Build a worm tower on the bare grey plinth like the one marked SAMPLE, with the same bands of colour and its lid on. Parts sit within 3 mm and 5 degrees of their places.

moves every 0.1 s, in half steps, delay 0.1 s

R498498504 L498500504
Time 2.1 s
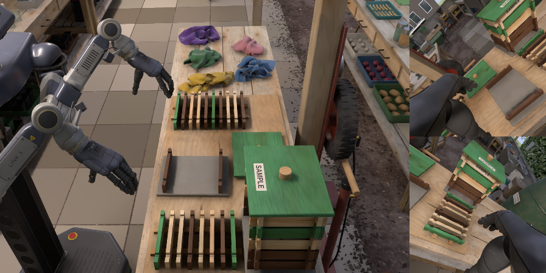C538 R434677431500600500598500482096t515488623i521606624m504606625r487607622l472604602e361663384 L451670524500600500402500518096t515512623i521394624m504394625r487393622l472396602e383662489

R498494504 L498496504
R498486504e500488500 L498486504e500486500
R496474503e500474500 L496472503e500474500
R497460501e500464500 L496460503e502464501
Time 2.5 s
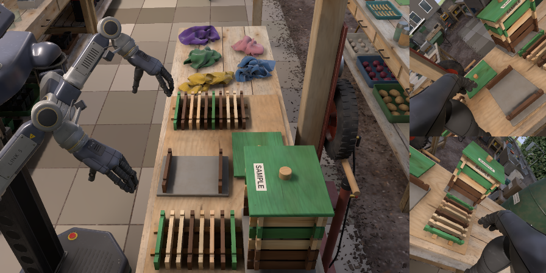C538 R434675431500600500598500482096t515488623i521606624m504606625r487607622l472604602e361662385 L451667524500600500402500518096t515512623i521394624m504394625r487393622l472396602e383661489

R497450501e504460502 L498452504e504458502
R498454504e504462502 L499456502e504460502
R500464504e502466501 L499464502e501468498
R498466504e500466500 L498466504e502466501
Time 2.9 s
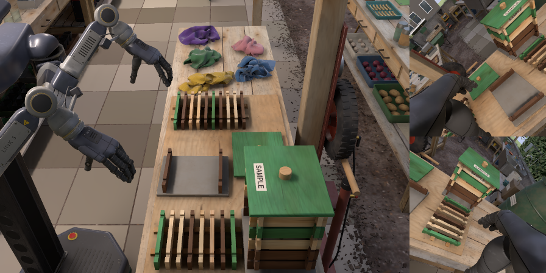C538 R434665431500600500598500482096t515488623i521606624m504606625r487607622l472604602e362653385 L451658524500600500402500518096t515512623i521394624m504394625r487393622l472396602e383652489

R498466504e500468500 L498468504e500468500
R498470504e502472501 L496472503e500472500
R498468504e503472499 L496470503e502472501
R496466503e500468500 L498466504e503468499
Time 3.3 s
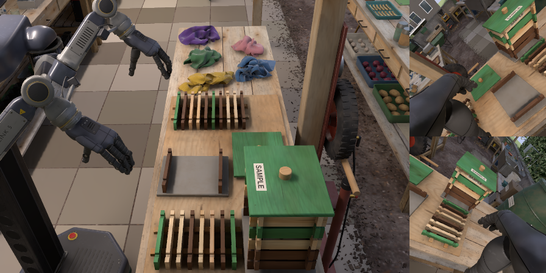C538 R434658431500600500598500482096t515488623i521606624m504606625r487607622l472604602e362646385 L451651524500600500402500518096t515512623i521394624m504394625r487393622l472396602e383645489

R499460502e500462500 L498460504e502462501
R499464502e502466501 L498464504e500466500
R498468504e502470501 L498468504e501470498
R498462504e502464501 L498464504e502464501
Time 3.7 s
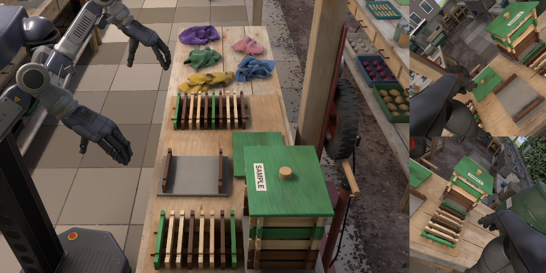C538 R434651431500600500598500482096t515488623i521606624m504606625r487607622l472604602e361638385 L451644524500600500402500518096t515512623i521394624m504394625r487393622l472396602e383637489

R496464503e502466501 L498466504e502466501
R496464503e502468501 L498466504e501468498
R498462504e500464500 L496462503e499464497
R498468504e498464499 L496468503e498466499
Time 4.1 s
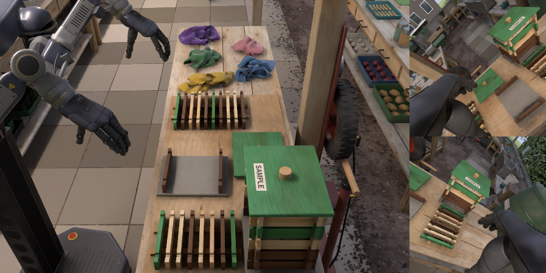C538 R434642431500600500598500482096t515488623i521606624m504606625r487607622l472604602e362630385 L451635524500600500402500518096t515512623i521394624m504394625r487393622l472396602e383630489

R496480503e498476499 L498480504e498476499
R496490503
hold
hold
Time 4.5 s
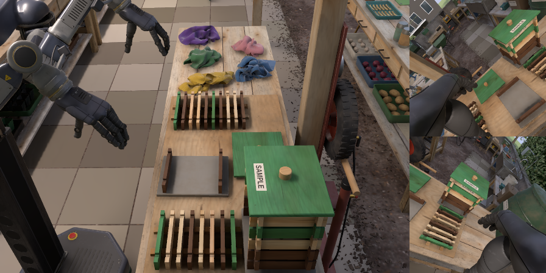C538 R434639431500600500598500482096t515488623i521606624m504606625r487607622l472604602e361625384 L451632524500600500402500518096t515512623i521394624m504394625r487393622l472396602e383624488

hold
R498498504
hold
Le518518505
Le535534511
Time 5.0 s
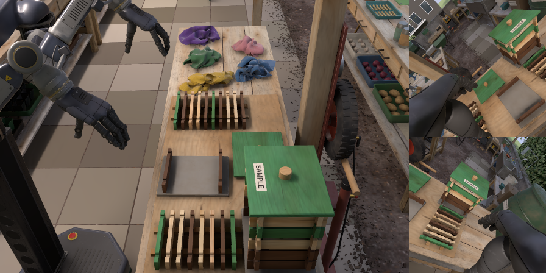C538 R434639431500600500598500482096t515488623i521606624m504606625r487607622l472604602e361625385 L451632524500600500402500518096t515512623i521394624m504394625r487393622l472396602e383624489

Le532530512
hold
hold
hold
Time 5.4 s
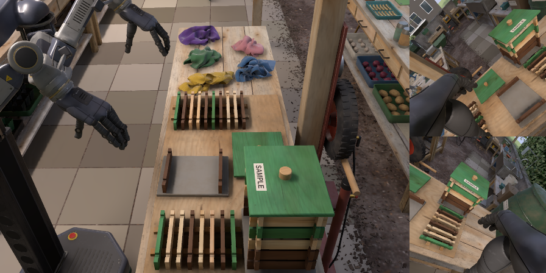C538 R434639431500600500598500482096t515488623i521606624m504606625r487607622l472604602e361625385 L451632524500600500402500518096t515512623i521394624m504394625r487393622l472396602e388630490

hold
hold
B501500501
B507502504
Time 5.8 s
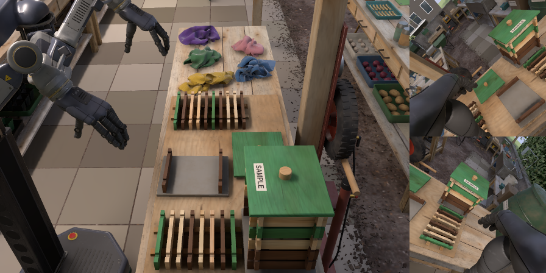C538 R434639431500600500598500482096t515488623i521606624m504606625r487607622l472604602e361625384 L451631524500600500402500518096t515512623i521394624m504394625r487393622l472396602e388630490

B519505511
B530509517
B539512522
B544513525
